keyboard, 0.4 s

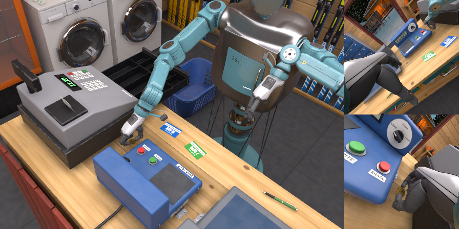R -123 996 832, -1 100 -1, -80 -2 -60, 12, tips 18 27 107, 18 65 108, 6 44 65. L 346 794 843, 0 100 0, 69 0 72, 96, tips 15 12 123, 21 -106 124, 4 -106 125. Camera 1021, 3 70 71, 100 -4 0

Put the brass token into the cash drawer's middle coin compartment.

R> d2 r88 w10 q2 l1 x12
